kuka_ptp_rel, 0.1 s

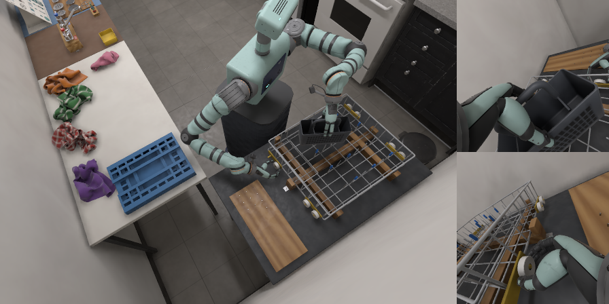R joints -30 45 13 125 102 -46 56, 319 -303 916, 22 92 -33, 88 -34 -34, 38, tips 12 14 105, 21 64 106, 5 65 106. L joints 96 24 -54 96 100 -96 68, 429 -122 1155, 0 0 -100, -62 78 0, 73, tips 12 3 105, 20 -84 106, 6 -81 106. Torso joints 278. Base. Camera 529 -771 2101, -34 30 -89, 79 61 -10

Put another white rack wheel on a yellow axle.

R: PTP_REL {A1 -0.20, A2 -0.17, A3 0.61, A4 -0.10, A5 0.75, A6 -0.56, A7 -0.36}
R: GRIP(42.9)
L: PTP_REL {A1 0.13, A2 0.00, A3 0.03, A4 -0.05, A5 0.10, A6 -0.06, A7 0.03}
L: GRIP(57.3)
